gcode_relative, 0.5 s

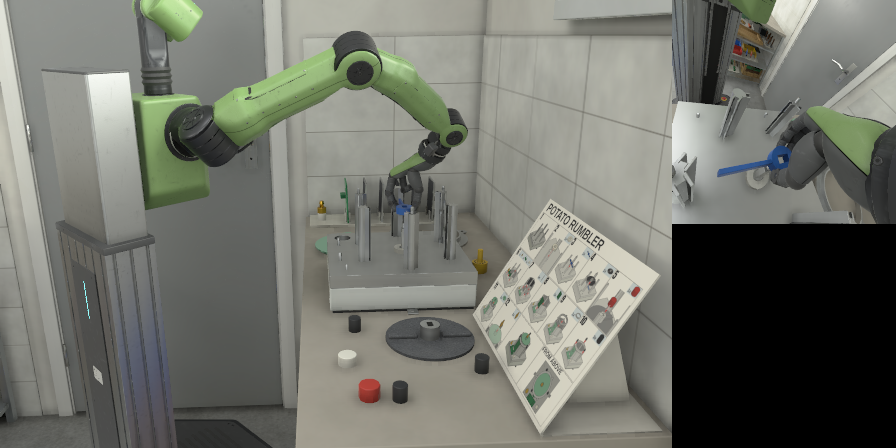R 470 -363 962, 0 0 -100, -16 99 0, 31, tips 15 23 124, 24 68 125, 7 70 125, -10 44 56. Base. Camera -611 -1277 1360, 65 70 -30, 73 -69 -2

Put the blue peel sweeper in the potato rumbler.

G91 G1 X0.1 Y0.3 Z-32.5 A0.0 B0.0 C0.0 S16.3
